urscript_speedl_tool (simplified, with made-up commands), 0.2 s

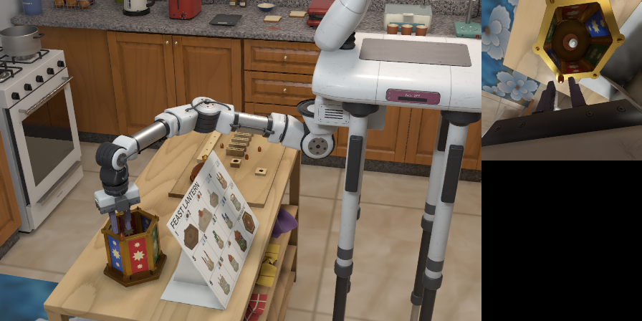R -347 979 1373, 0 100 1, 87 0 49, 26. Base. Camera 1181, -1 49 87, 100 2 0

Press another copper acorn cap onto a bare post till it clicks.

speedl(in_tool([0.102, 0.112, -0.103, 0.01, 0.00, -0.16]), a=5)
rq_move(185)
set_base([0.000, 0.000, 0.00])
